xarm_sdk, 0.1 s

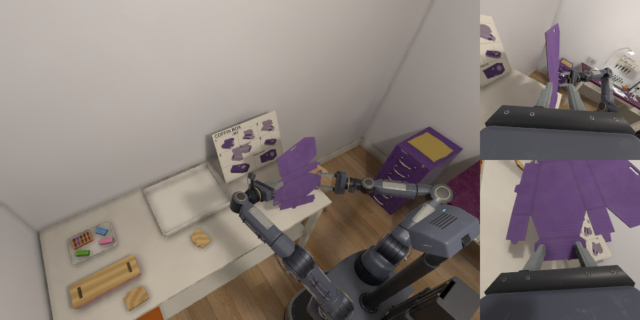R 502 -178 148, 77 61 -17, 40 -26 88, 61. L 555 113 310, 1 -98 -21, -93 -8 37, 30. Base. Camera 93 715 1319, 50 -41 -76, -61 -79 3
right.set_servo_cartesian([502.0, -177.9, 148.4, 101.0, -26.3, 123.4])
right.set_gripper_position(468)
left.set_servo_cartesian([554.7, 113.1, 310.2, 119.2, -65.1, -26.5])
left.set_gripper_position(233)
base.move(0.0, 0.0, 0.0)

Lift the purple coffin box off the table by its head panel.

right.set_servo_cartesian([504.2, -186.3, 152.5, 95.4, -28.9, 127.3])
right.set_gripper_position(402)
left.set_servo_cartesian([554.8, 112.8, 310.1, 119.1, -65.0, -26.4])
